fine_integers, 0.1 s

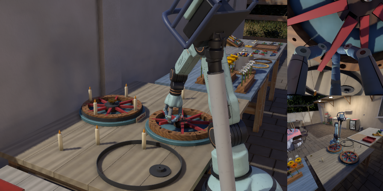R 305 -209 77, 11 4 -99, -93 37 -8, 11, tips 0 -18 147, 7 8 144, -9 8 144. Base. Camera -299 1152 753, 46 -82 -34, -87 -49 1
30540,-20859,7722,-17042,25031,-364,1083,0,-1750,14667,745,773,14427,-917,775,14388,0,0,0

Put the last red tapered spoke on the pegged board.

30559,-20848,7690,-17081,25020,-436,0,0,-778,14248,480,-4,14145,-790,246,14233,-5,-12,0
